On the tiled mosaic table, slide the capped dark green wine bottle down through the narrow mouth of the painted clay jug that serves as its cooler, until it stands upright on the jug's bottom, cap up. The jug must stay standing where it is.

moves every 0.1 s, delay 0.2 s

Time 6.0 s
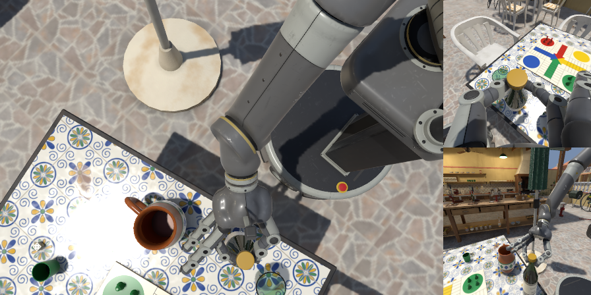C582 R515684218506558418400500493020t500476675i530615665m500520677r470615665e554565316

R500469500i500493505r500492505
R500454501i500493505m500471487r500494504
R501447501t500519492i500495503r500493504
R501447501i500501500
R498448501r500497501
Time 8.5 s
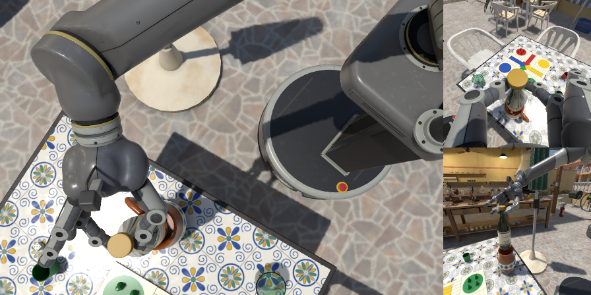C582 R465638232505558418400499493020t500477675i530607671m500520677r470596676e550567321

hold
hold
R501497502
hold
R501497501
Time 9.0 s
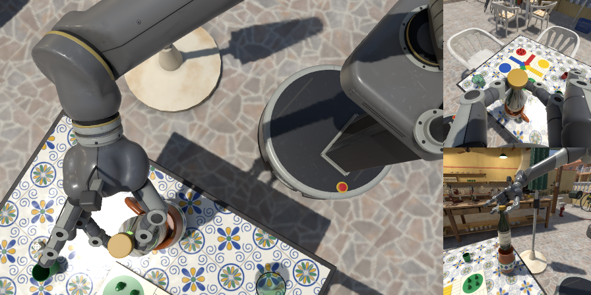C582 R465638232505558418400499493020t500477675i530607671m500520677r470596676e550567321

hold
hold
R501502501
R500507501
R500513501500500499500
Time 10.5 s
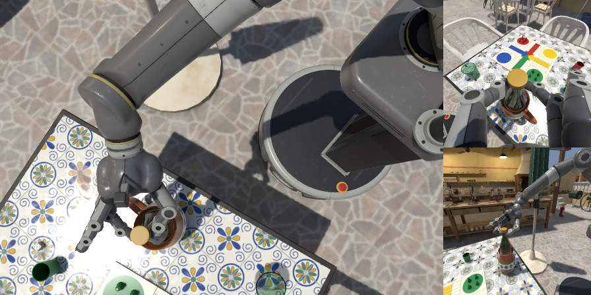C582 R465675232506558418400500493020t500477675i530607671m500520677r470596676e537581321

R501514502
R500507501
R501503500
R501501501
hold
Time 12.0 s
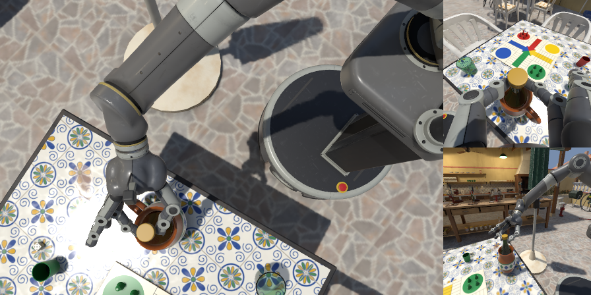C582 R465681234506558418400500493027t500473676i530607671m500524678r470595677e535584322

R498484522t500481500i500514489m500520500r500517490
R498481527t500486500i500511492r500513491
R499477531i500507495r500510492
R499477533i500504497r500509492
R498480528i500501499r500507494
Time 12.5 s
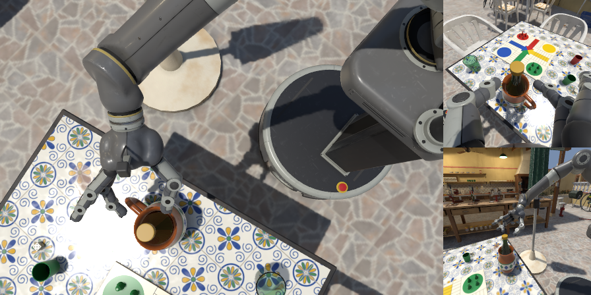C582 R464672247505558418400500493069t500453676i530623658m500546678r470617663e539578329

R498486521e506494505
R499493511i500501499
Ri500503497r500501499
hold
hold
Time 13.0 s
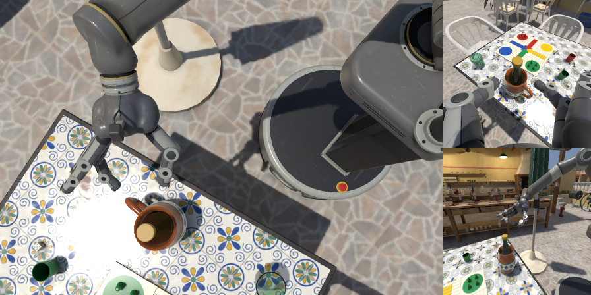C582 R463665257506558418400500493071t500452676i530622659m500546678r470624657e542575332

hold
hold
hold
hold
hold
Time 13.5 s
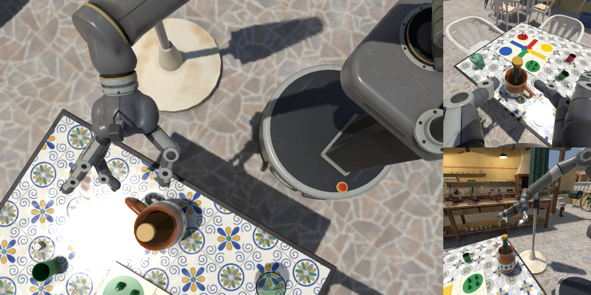C582 R463666257506558418400500493071t500452676i530622659m500546678r470625657e542575332

hold
hold
hold
hold
hold
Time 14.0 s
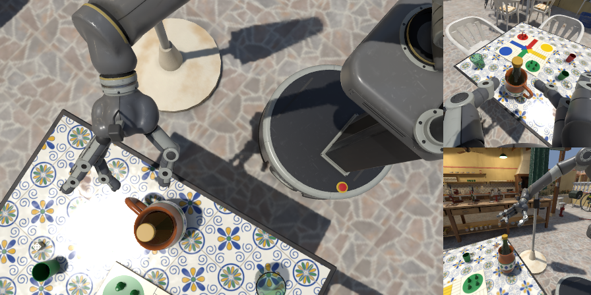C582 R463666257506558418400500493071t500452676i530622659m500546678r470625657e542575332

done
